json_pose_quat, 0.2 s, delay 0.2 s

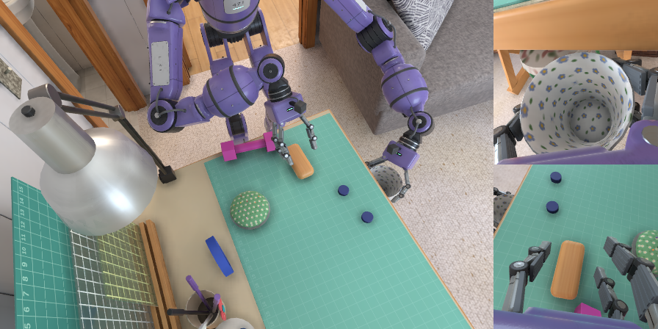R 575 33 921, 63 10 -77, 16 -99 0, 78. L 697 263 718, 48 -68 -56, -85 -51 -11, 108. Camera 1051 -153 1786, -49 3 -87, 27 96 -12
{"right": {"position": [0.575, 0.033, 0.921], "rotation": [0.025, -0.938, -0.076, -0.338], "gripper": 0.078}, "left": {"position": [0.697, 0.263, 0.718], "rotation": [0.189, 0.756, -0.455, 0.430], "gripper": 0.108}}

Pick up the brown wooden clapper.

{"right": {"position": [0.579, 0.034, 0.877], "rotation": [0.024, -0.938, -0.069, -0.338]}, "left": {"position": [0.696, 0.263, 0.719], "gripper": 0.083}}
